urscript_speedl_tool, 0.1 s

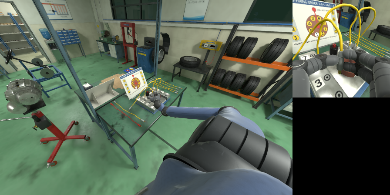R 80 710 898, -10 30 95, 99 -9 13, 7, tips 0 -17 159, 15 11 161, -15 14 160. Base. Head -40 39. Camera 1733, 0 64 77, 100 0 0

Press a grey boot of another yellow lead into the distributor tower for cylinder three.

speedl(in_tool([-0.003, 0.035, 0.241, -0.06, 0.36, 0.08]), a=5)
rq_move(255)
set_thumb([0.000, 0.000, 0.000])
set_index([0.000, 0.000, 0.000])
set_middle([0.000, 0.000, 0.000])
set_base([0.000, 0.000, 0.00])
set_head([0.00, 0.00])
